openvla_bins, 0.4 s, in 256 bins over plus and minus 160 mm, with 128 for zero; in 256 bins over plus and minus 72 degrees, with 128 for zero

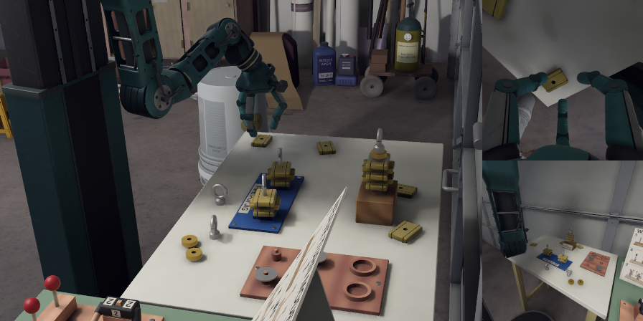R 42 -85 1602, 5 91 41, -98 12 -13, 56, tips 0 -36 152, 31 18 152, -31 18 152. Base. Camera 647, -5 -91 -42

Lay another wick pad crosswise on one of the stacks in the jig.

132 130 141 128 127 127 97 128 128 128 128 128 128 128 128 128 128 128 128
